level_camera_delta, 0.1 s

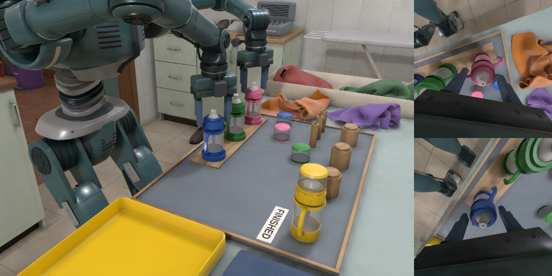R 15 365 871, -1 100 0, 92 1 38, 68. L 152 354 1116, 1 100 0, 87 -1 50, 68. Base. Camera 1291, 0 43 90, 100 0 0

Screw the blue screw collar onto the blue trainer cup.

R500500500501445500500 L500465500500500500500 B500500500
